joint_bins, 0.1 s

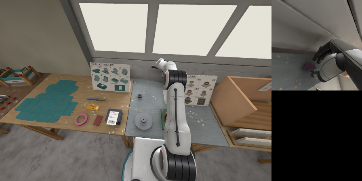R joints 0 57 60 -60 57 44, 835 -122 66, -18 -20 -96, 79 -62 -2, 32, tips 21 40 177, 34 93 178, 9 93 178, -14 57 94, -30 56 84. Torso joints 576. Base. Camera 21 163 799, 65 6 -76, 9 -100 0

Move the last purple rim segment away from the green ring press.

128 128 128 128 128 128 61 128 128 128 128 128 128 128 128 128 128 128 128 128 128 128 128 128 128 128
